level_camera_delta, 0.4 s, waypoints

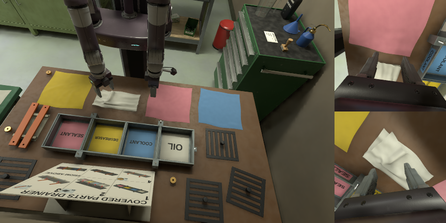R -269 723 564, -1 100 0, 68 1 74, 67. L -13 690 558, -1 100 0, -8 0 -100, 56. Base. Camera 812, 7 85 53, 100 -8 0

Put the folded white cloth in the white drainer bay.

R526514500500541499504 L516492504500500499500 B500500500
